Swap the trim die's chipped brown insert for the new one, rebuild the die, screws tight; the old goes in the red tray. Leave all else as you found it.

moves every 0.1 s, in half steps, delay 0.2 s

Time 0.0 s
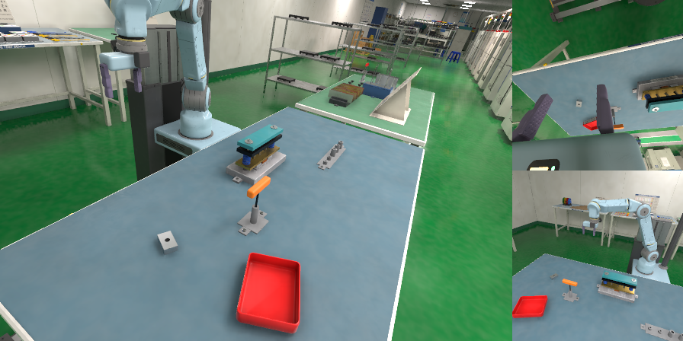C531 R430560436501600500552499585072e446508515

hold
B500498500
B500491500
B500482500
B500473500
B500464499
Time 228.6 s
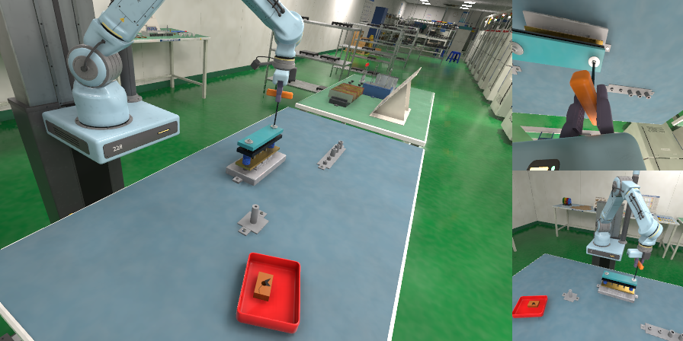C531 R529565476502600500525500597017e456476467

R503502494500618502500
R501502492498620502500
R499502492500620502500
R497502492500618502500
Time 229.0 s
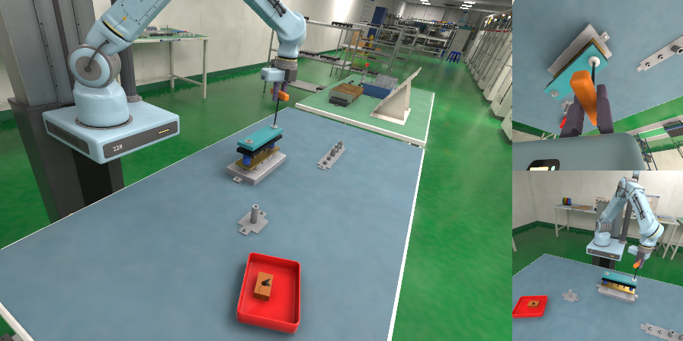C531 R530565475501600499591500541017e457477475

R497502492500620502500
R495502492500620502500
R493502493500620500500
R493496495500590500500
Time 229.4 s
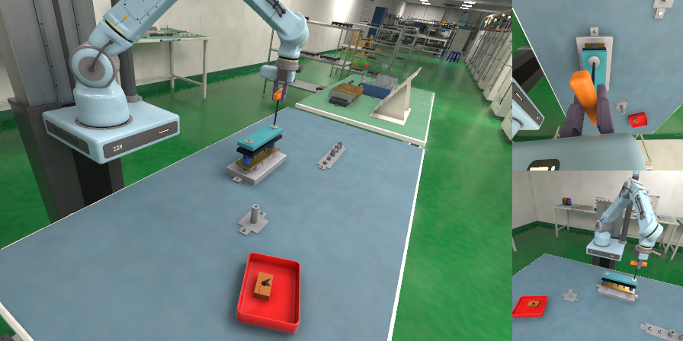C531 R530565473499600499589500455017e457479482

R496488498500538502500
R500484500500478502500
R502486504500422502500
R505498506500390502500
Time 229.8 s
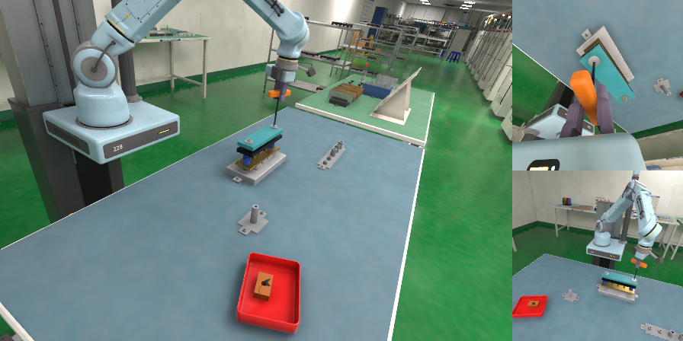C531 R530564472498600500557501418017e457480487

R503502508498382500500
R501500508500380500500
R499500508500380502500
R499500506498382502500
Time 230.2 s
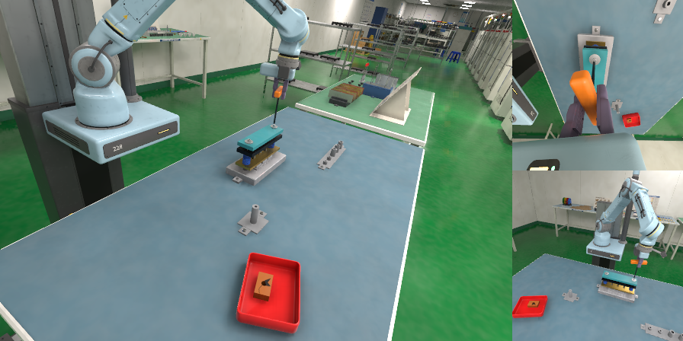C531 R530563474499600499599501484017e457478481

R497500508498382500500
R495500507500384500500
R494500505500384502500
R492500503500386502500
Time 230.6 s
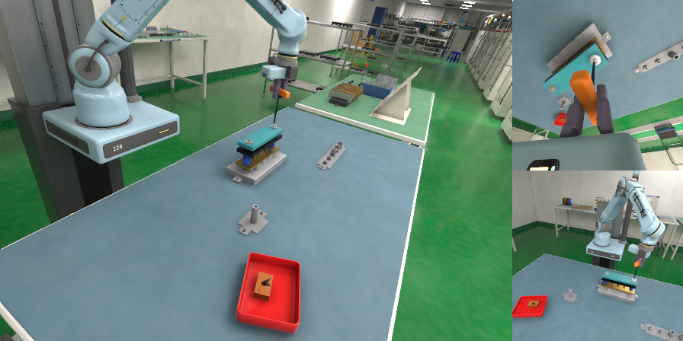C531 R530563475500600498574501567017e456476475

R492500503500388500500
R492500499500388500500
R494500497500388500500
R494500497500386500500
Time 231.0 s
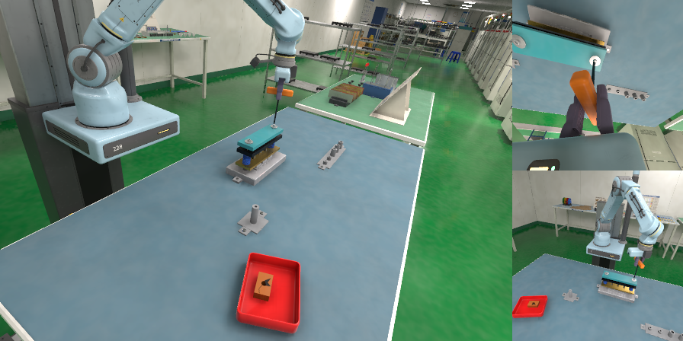C531 R528563476501600499499501600017e456475467

R494500497500390500500
R496500496500390500500
R497500494500394500500
R497500492500394500500
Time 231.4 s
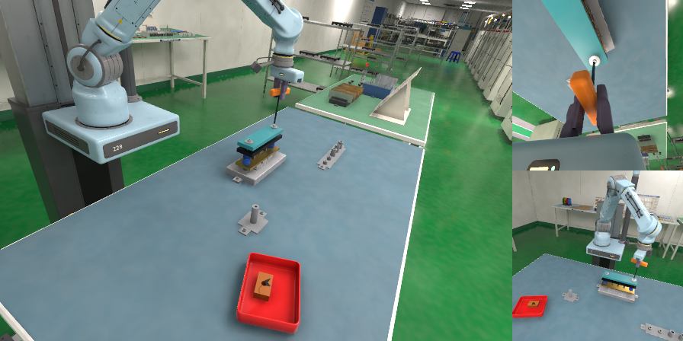C531 R527563475502600501424501565017e455475460

R499500492500394500500
R501500492500392500500
R503500494500394500500
R504500496498396500500
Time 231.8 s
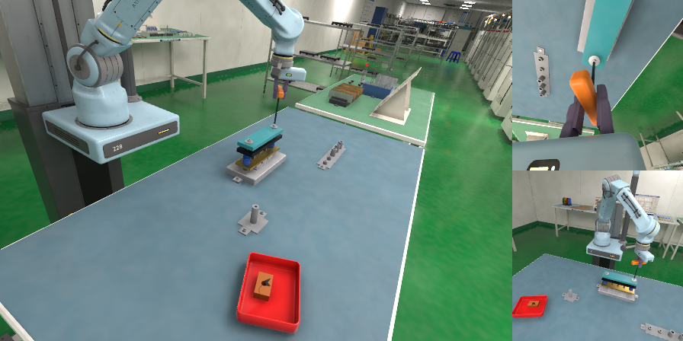C531 R526563473501600502400501490017e456477452

R504500496498396500500
R506502495500396500500
R506500495500406502500
R504502498500444502500
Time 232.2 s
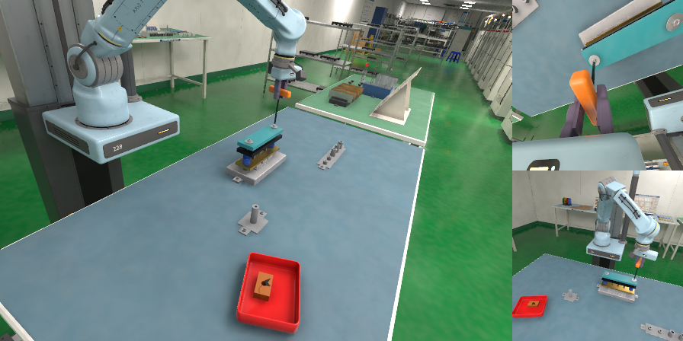C531 R527563472500600501436501423017e457480446

R502504500500480500500
R500510500
R498512500
R500508500500500500500
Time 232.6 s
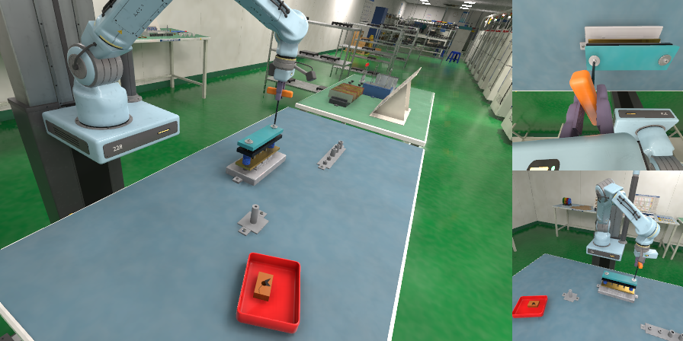C531 R528564472499600501467501406017e459482443

R500504500
hold
hold
R498504502500542500500
R494504503502586500500
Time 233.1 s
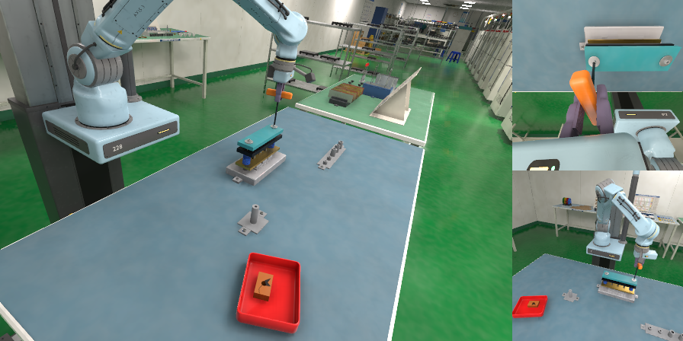C531 R528565472499600501467501406017e459482443

R494504505500604500500
R497504506500606500500
R497504506500606500500
R497504506500606500500
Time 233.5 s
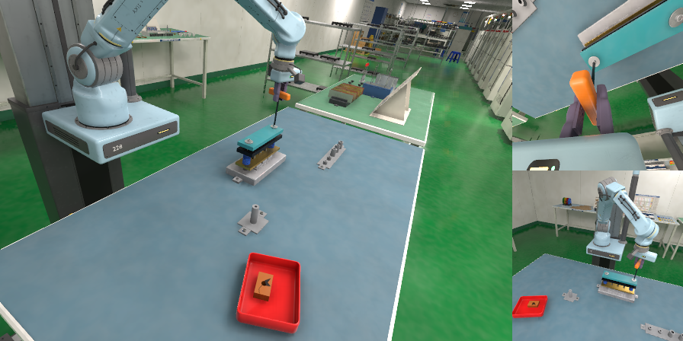C531 R527565472500600502419501441017e458480446

R499504508500610500500
R501502508498610500500
R503502506498610500500
R503502506500610500500
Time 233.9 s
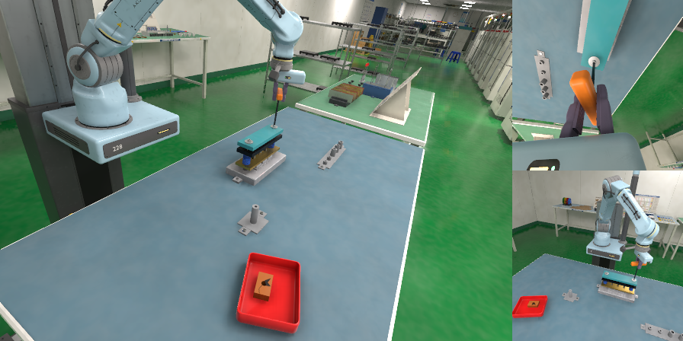C531 R526565474501600502401501516017e456477453

R504502504500608500500
R504502504498610500500
R506502503498612502500
R506502501500614502500
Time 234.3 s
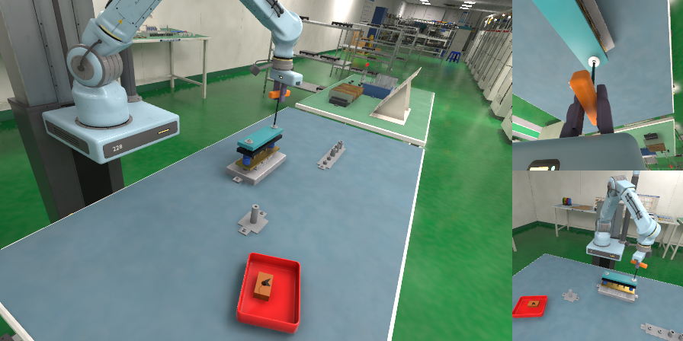C531 R527565475502600501444500583017e456476460

R506502499500616502500
R506502497498614500500
R506502495498616502500
R505502493500618502500
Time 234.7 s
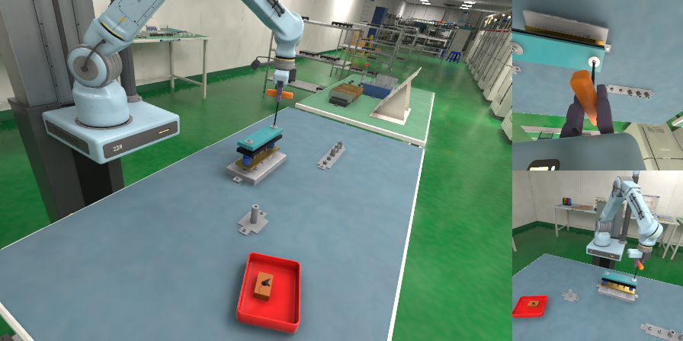C531 R529565476502600500526500597017e456476468

R503502494500618502500
R501502492500620502500
R499502492500622502500
R497502492500618502500
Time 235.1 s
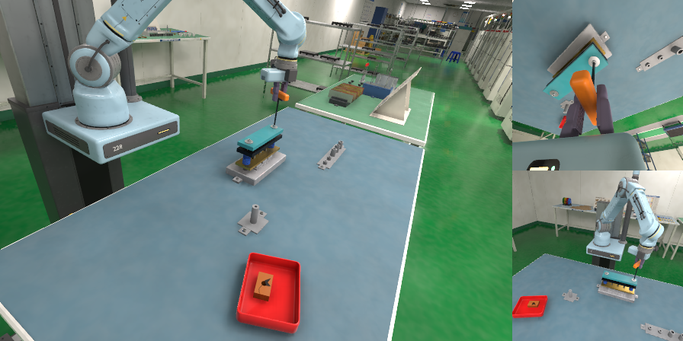C531 R530565475501600499591500541017e457477476

R497502492500620502500
R495502492500620502500
R493502493500618502500
R494496497500586500500
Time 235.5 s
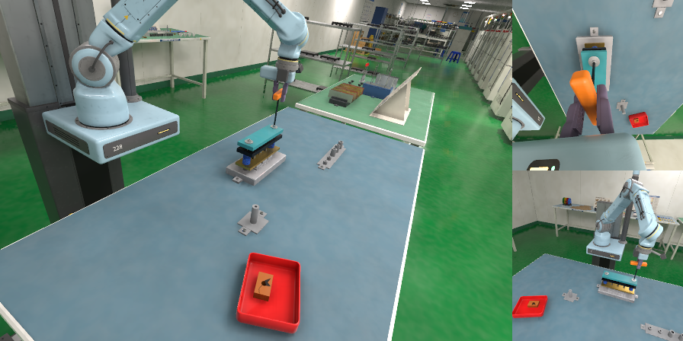C531 R530565473499600499589500454017e458479483

R496488498500540500500
R498484500500478502500
R502486504500422502500
R505498506500390502500
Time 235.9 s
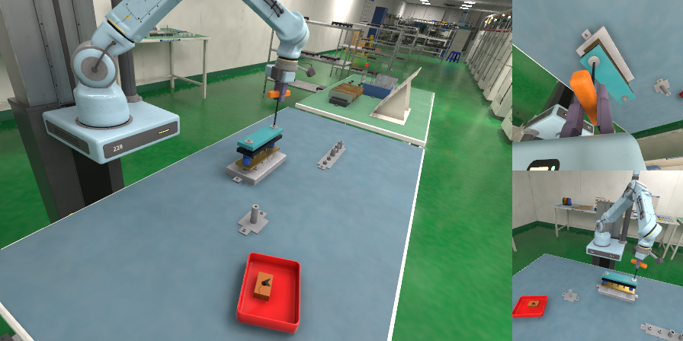C531 R530564472499600500558501418017e457480488

R505502508500382502500
R501500508500382500500
R499500508500382500500
R497500508498380500500
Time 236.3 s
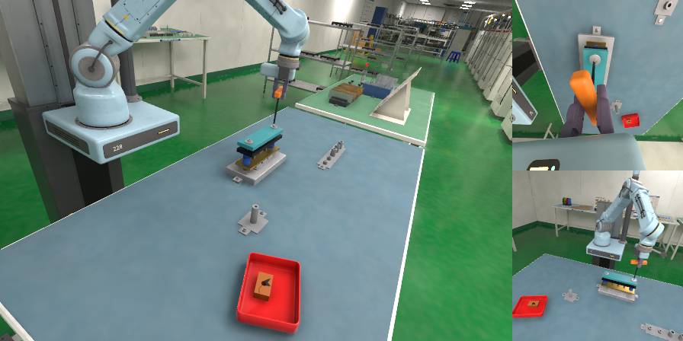C531 R530563473499600499599501484017e457478482

R497500506498382500500
R495500507500384502500
R494500505500386502500
R494500503500386500500
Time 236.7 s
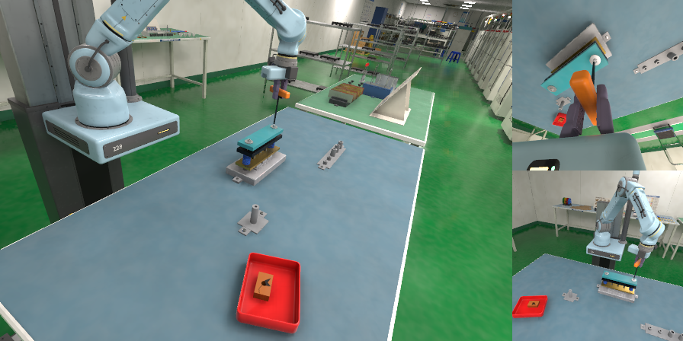C531 R529563475501600498575501567017e456476475

R492498501500388500500
R492500499498386500500
R494500499498386500500
R494500499500388500500
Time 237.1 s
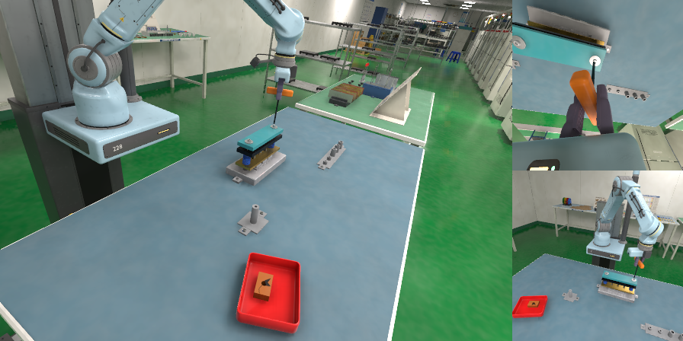C531 R528563475501600499498501600017e456475468

R493500495500390500500
R495500494500394500500
R497500494500392500500
R497502494500394500500
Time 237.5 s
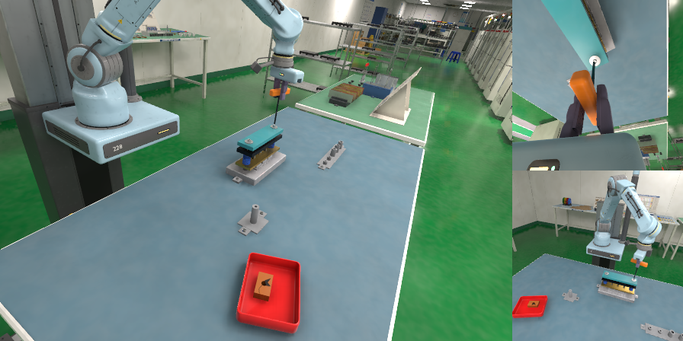C531 R527563475502600500424501565017e455475460

R499500492500392500500
R501500492498392500500
R503500494498396500500
R503500494500394502500
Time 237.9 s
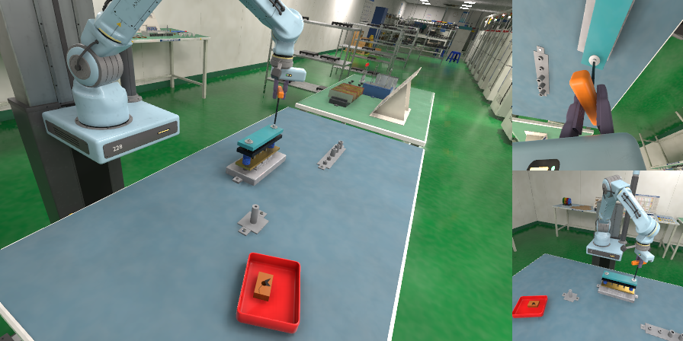C531 R526563473501600502400501491017e456477453

R503500494500394502500
R506500495500398500500
R506500499500408500500
R504502498500444500500
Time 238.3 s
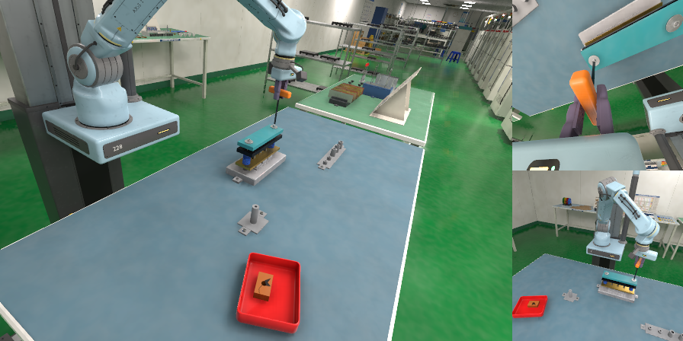C531 R527563472499600501436501423017e457480446

R500506500500480500500
R500510500
R500512500
hold
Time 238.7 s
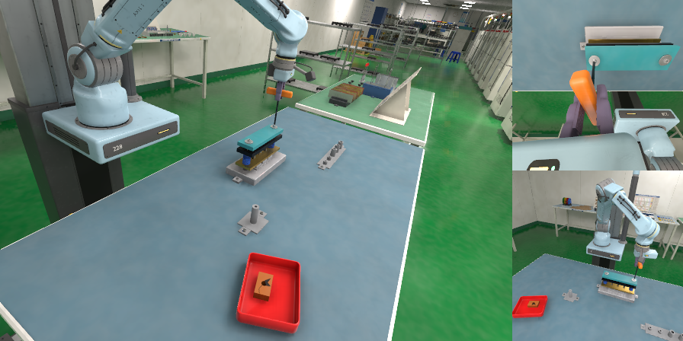C531 R528564472499600501467501406017e458482443

hold
R498504502500542500500
R496504504502586500500
R494504505500602500500
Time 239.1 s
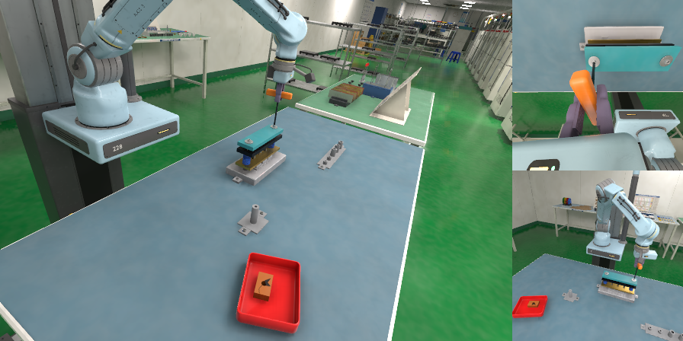C531 R528565472499600501463501407017e459482443

R497504506500606500500
R497504506500606500500
R497504506500608498500
R499502506500608498500
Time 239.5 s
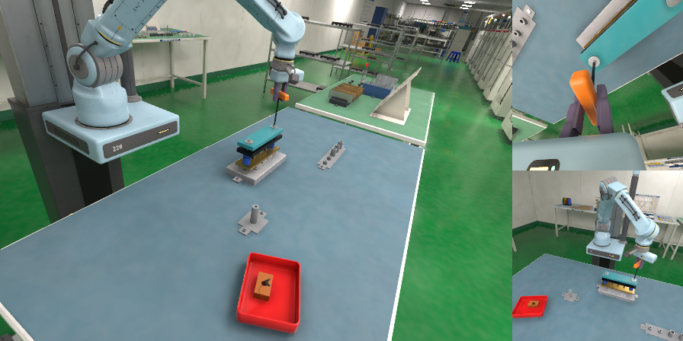C531 R527565473500600502409501458017e457479448

R501502506500610500500
R503502506500610500500
R503502506498610500500
R505502506498608500500
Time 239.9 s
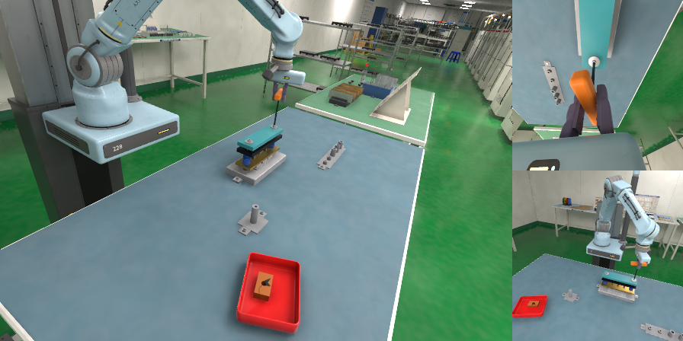C531 R526565474501600502407501536017e456477455

R506502503500610500500
R506502501500612500500
R506502501498612502500
R506502499498612502500
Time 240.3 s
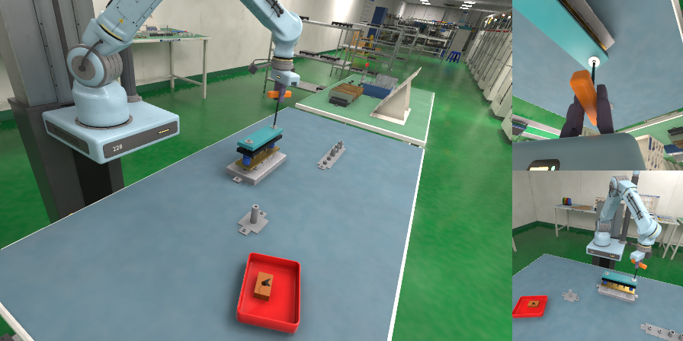C531 R527565476503600501464500593017e456476463

R506502497500614500500
R506502495500618500500
R506502495500620502500
R503502494500620502500
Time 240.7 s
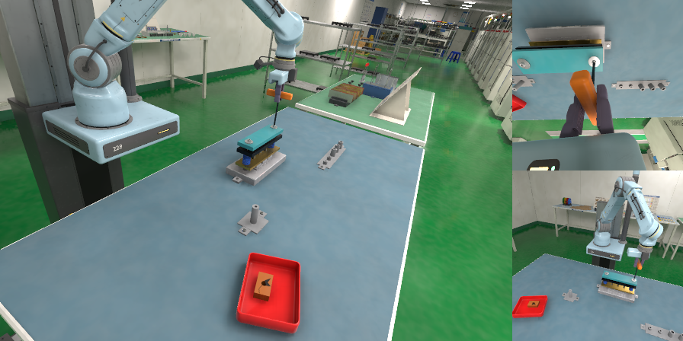C531 R529565476502600499546500589017e456476471

R501502492500618502500
R501502492500618502500
R499502492500620502500
R497502492500618502500
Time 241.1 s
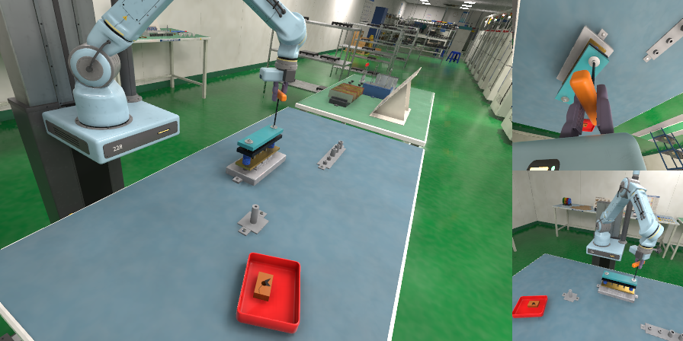C531 R530565474500600499598500519017e457477478

R495502492500620500500
R493502493500620500500
R493496495500588500500
R496488498500538502500
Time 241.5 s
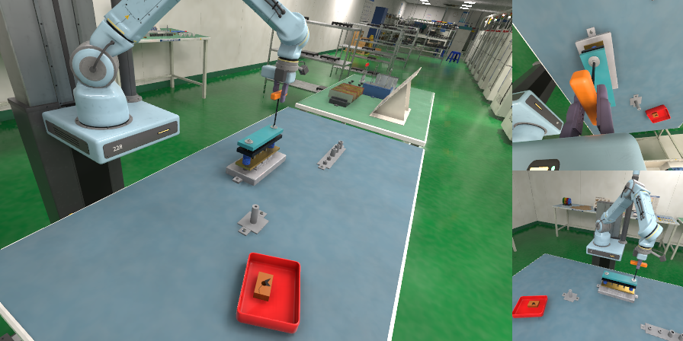C531 R530565473499600500576501435017e458480485

R500484502500480502500
R500486504500422500500
R503498506500388500500
R505502506498380502500
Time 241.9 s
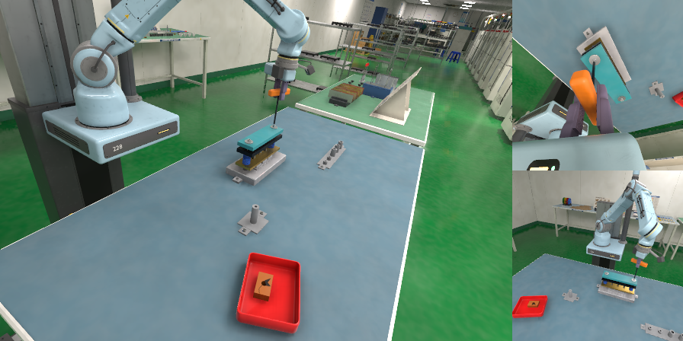C531 R530563473498600500568501427017e457480488

R503500508498382502500
R501500508500380502500
R497500506500382500500
R497500508500382500500
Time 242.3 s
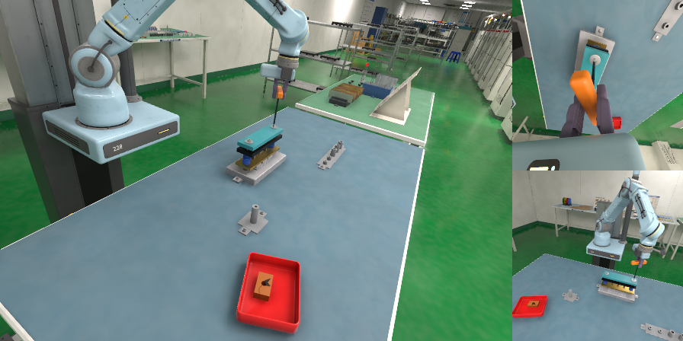C531 R530563474499600498600501507017e457478481

R495500507500384500500
R494500505498386500500
R492500503498386500500
R492500503500388502500
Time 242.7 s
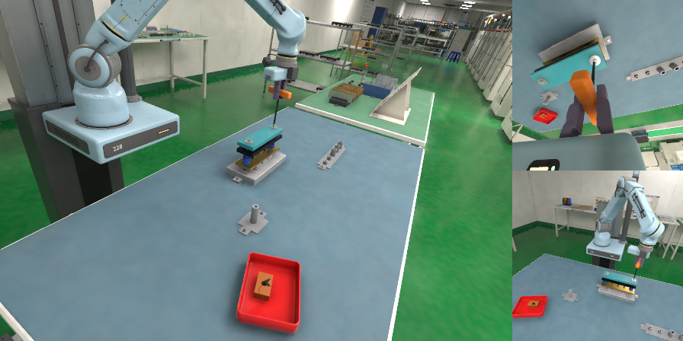C531 R529564475501600499558501582017e456476474

R492500499500388502500
R494500497500386500500
R494498497500388500500
R494500497498390500500
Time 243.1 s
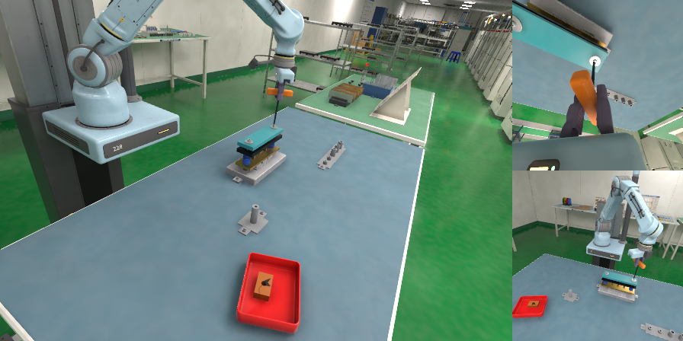C531 R528564475501600500477501597017e455475466

R495502494500390500500
R497500494500392500500
R499500492500394500500
R499500494500392500500
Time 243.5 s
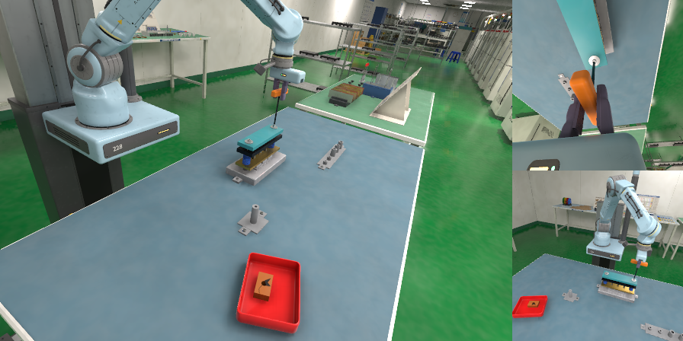C531 R527563475501600501413501549017e455475459

R501500492500390500500
R501500492500394500500
R503500494500398500500
R504500496500398500500
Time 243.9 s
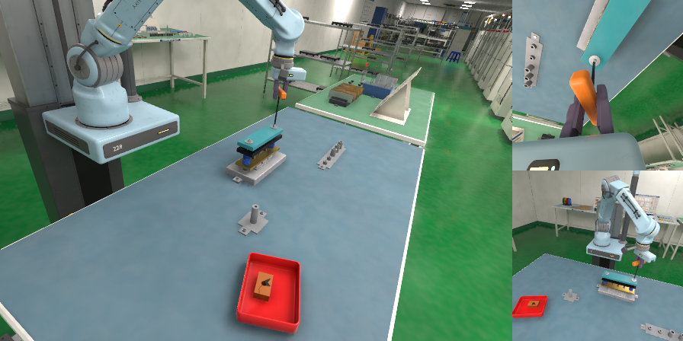C531 R526563473501600502405501470017e456477451

R506500497498398500500
R506500497498408500500
R504502498500442502500
R500504500
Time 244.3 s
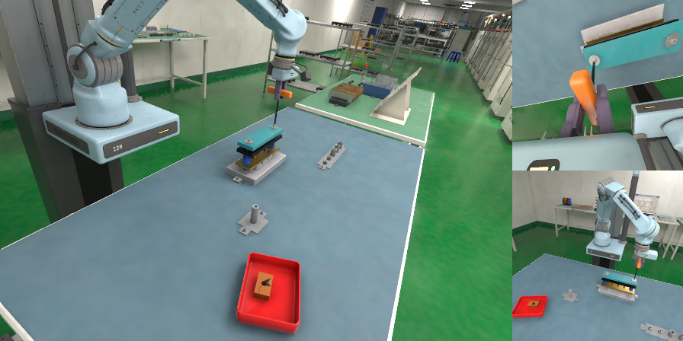C531 R527563472500600501451501413017e458480445

R500510502
R500512502500500500500
R500510500
hold
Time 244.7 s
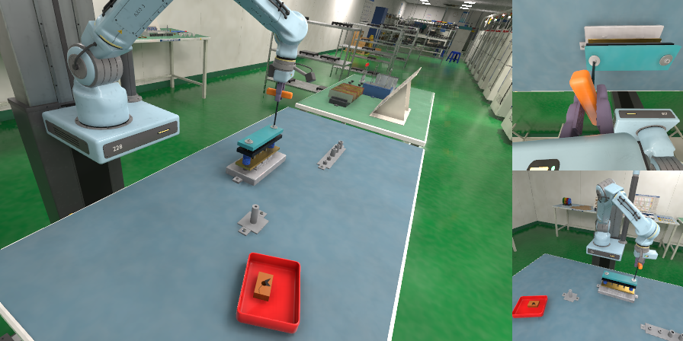C531 R528565472499600501466501406017e459482443

hold
R498504502500544500500
R494504503502588500500
R494504505500606498500
R495504507500608500500
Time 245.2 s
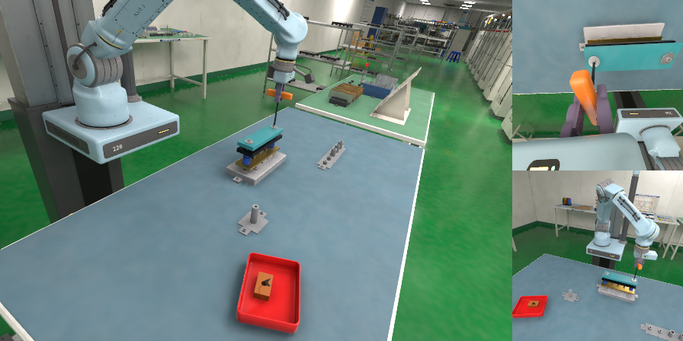C531 R527565472499600501455501411017e459482444

R497502506500606500500
R499502506500606500500
R499502506500608500500
R501502506500608500500
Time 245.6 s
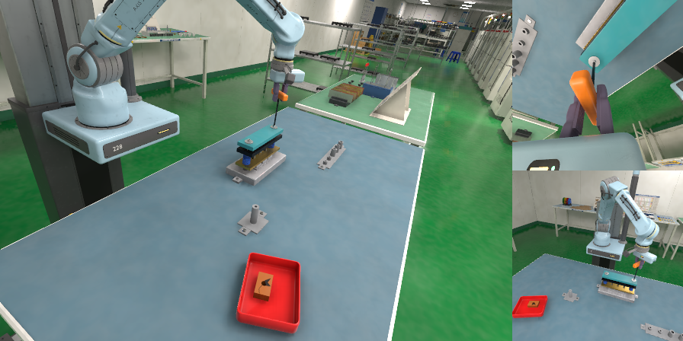C531 R526565473500600502405501468017e457478450

R501502506500608500500
R503502506498610500500
R505502506498612500500
R506502503498614500500
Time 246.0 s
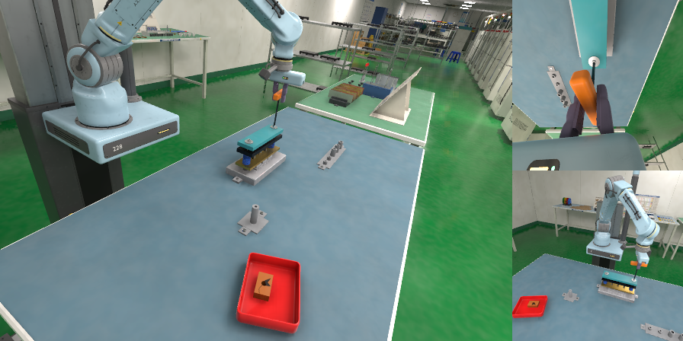C531 R526565475502600502411501546017e456476457

R506502501500612500500
R506502499500612500500
R506502499500610502500
R506502497498610502500
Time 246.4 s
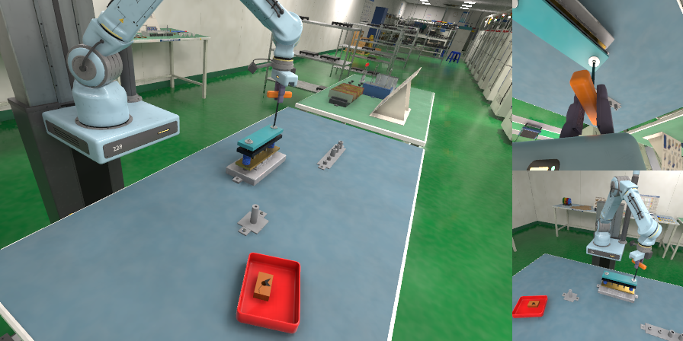C531 R528565476502600500475500597017e456476465

R506502497498610502500
R504502496500612502500
R503502494500610502500
R501502494500610502500
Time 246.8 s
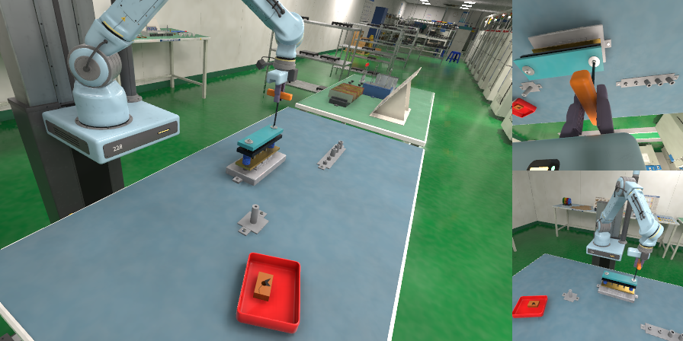C531 R529565476502600499555500583017e457476473

R501502492500612502500
R499502492500612502500
R497502492500612502500
R495502492500612500500
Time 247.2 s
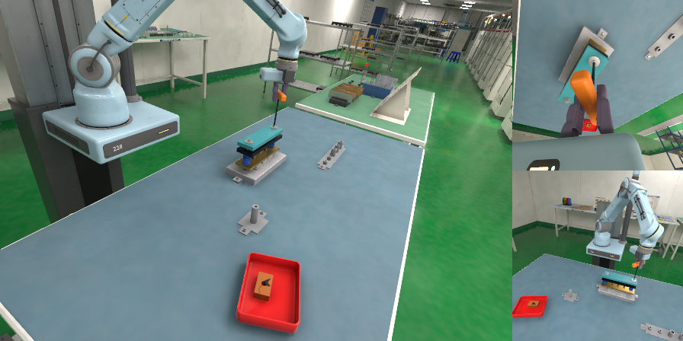C531 R530566474500600499599500516017e457478480

R495502494500594500500
R496502496500566502500
R496502498500552502500
R496500498500548500500
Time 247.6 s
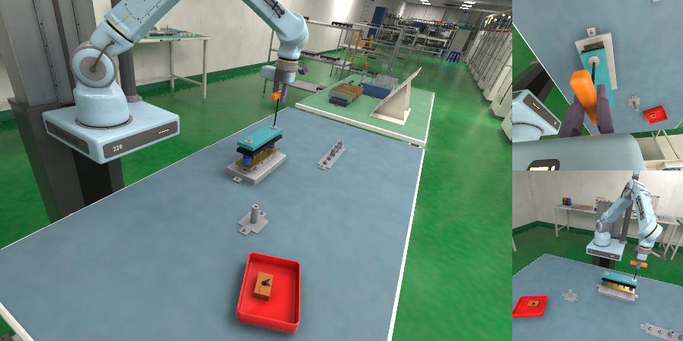C531 R530566473499600499581500441017e458480486

R496500498500540500500
R496502500502530500500
R496502500502522502500
R496502502500520502500
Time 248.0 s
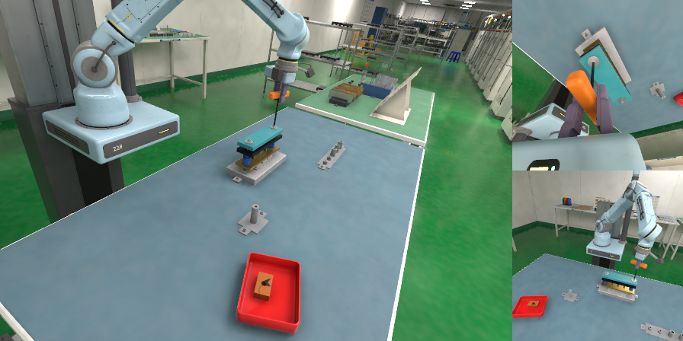C531 R530566472499600499559500419019e458481489

R496500502500520502500
R500500500500498500500
hold
hold
